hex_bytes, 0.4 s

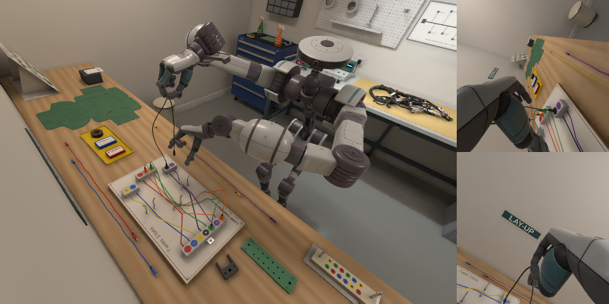R -162 347 623, -29 91 -31, -62 -42 -67, 0, tips 24 51 134, 28 65 135, 9 56 79. L -146 618 653, -49 79 -38, 72 13 -68, 66, tips 22 3 153, 22 -111 154, 8 -54 93. Base. Camera 777, 7 67 74, 99 -11 0

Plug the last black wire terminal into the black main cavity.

96A7EE8DD800800800FFF8008008008008008008008008006BBACF4E87F47D1809A677FB74E8018018B1800800800800800800800
